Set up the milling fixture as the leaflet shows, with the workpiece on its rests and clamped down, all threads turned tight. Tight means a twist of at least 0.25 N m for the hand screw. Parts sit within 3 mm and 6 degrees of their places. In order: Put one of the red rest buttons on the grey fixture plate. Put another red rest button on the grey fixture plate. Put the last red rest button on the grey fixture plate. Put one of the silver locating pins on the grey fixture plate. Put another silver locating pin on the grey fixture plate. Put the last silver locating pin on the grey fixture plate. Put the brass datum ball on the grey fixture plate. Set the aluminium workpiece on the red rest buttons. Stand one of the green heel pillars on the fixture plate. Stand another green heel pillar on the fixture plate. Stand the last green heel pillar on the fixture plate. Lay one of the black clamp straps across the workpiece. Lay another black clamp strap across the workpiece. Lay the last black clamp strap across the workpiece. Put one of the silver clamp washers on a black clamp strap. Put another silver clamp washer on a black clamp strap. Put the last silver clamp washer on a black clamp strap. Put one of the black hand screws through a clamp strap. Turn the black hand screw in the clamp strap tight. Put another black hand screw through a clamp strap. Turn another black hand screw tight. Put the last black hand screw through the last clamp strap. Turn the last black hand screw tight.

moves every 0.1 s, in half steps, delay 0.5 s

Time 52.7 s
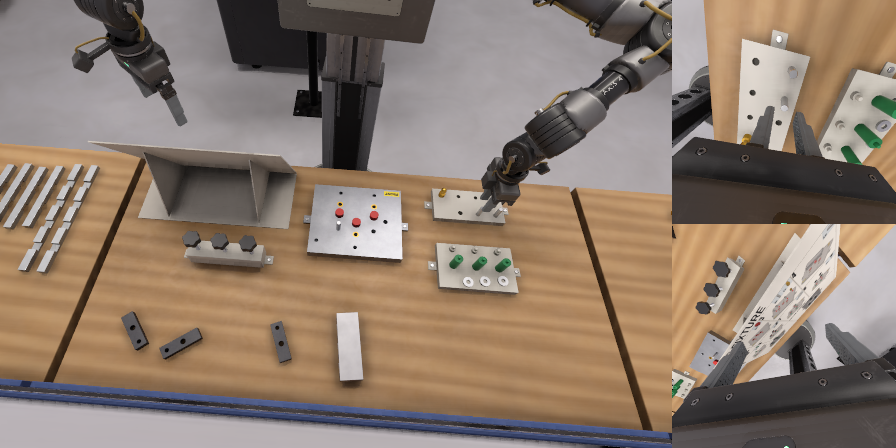C561 R414634391500600500426500567110e376544435 L607697374499600500493500400028e652593397

hold
hold
L500512502
L500524502
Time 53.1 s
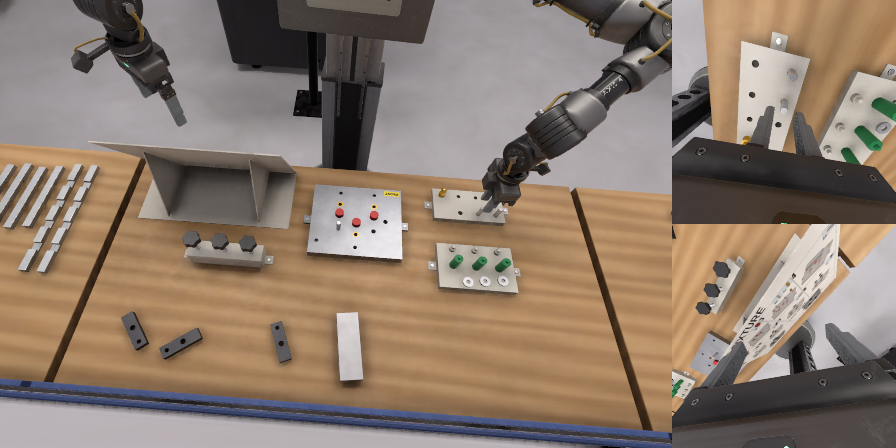C561 R414634391500600500426500567110e376544435 L608698374499600500493500400028e652593397

L500534500
L500532498
L500526500
L500518500
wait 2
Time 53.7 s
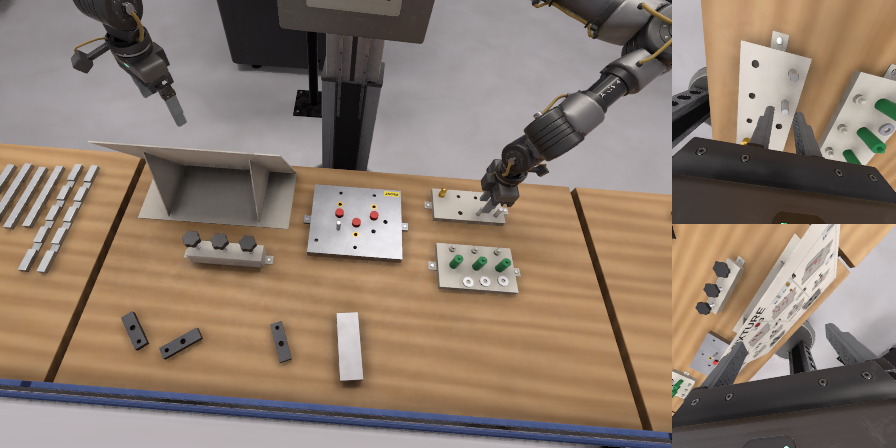C561 R414634391500600500426500567110e377544435 L607700374500600500493500400028e652594397

L500500500
L500500500500500500472
hold
hold
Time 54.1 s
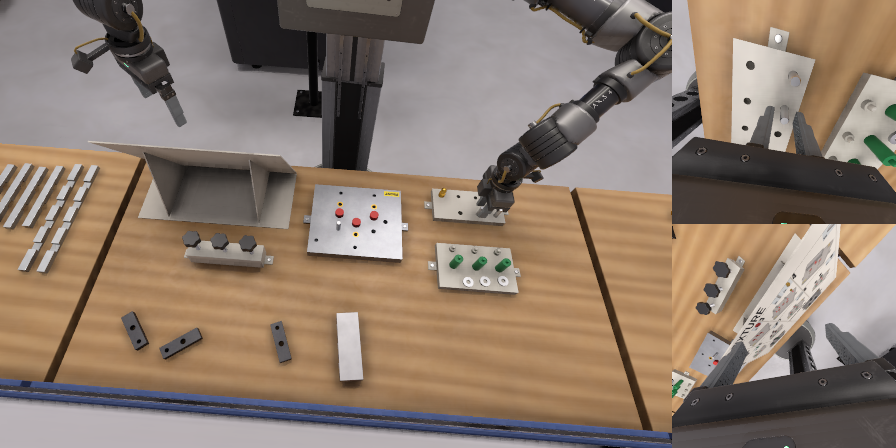C561 R414635391500600500426500567110e377544435 L607705374500600500493500400028e650597396

hold
hold
hold
hold
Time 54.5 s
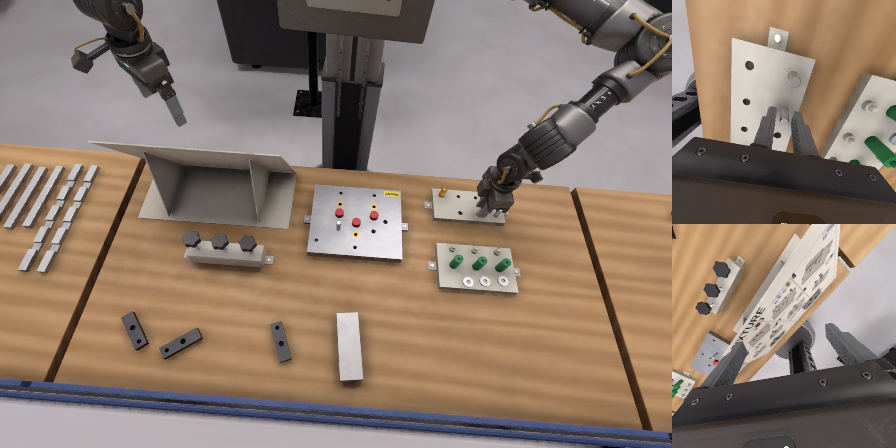C561 R414634391500600500426500567110e377544435 L607706374500600500493500400015e650598396

hold
L500482500
L496462500
L474450496
L446454491
L413464483
L393476478e420494427
L383484477e406492422
